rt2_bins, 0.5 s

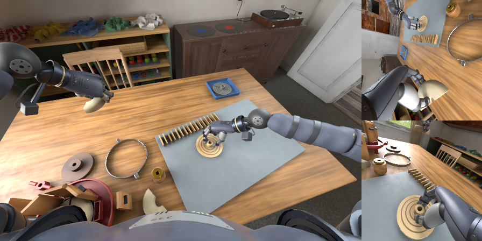R 399 -129 36, -25 24 -94, 52 85 7, 23, tips 15 26 125, 24 65 126, 7 63 126, -10 40 66, -22 39 60. L 487 319 221, 48 26 -84, -11 96 24, 35, tips 14 -19 124, 24 -70 126, 6 -68 125, -10 -43 56, -22 -41 51. Base. Camera 124 1 569, 60 1 -80, 2 -100 0

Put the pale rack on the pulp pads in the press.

0 128 128 128 128 128 128 242 130 141 124 127 123 126 127 123 125 128 128 126 129 128 126 128 128 128 128 128 128 202 128 128 128 128 128 128 128 128 128 128 128 128 128 128 128 128 128 128
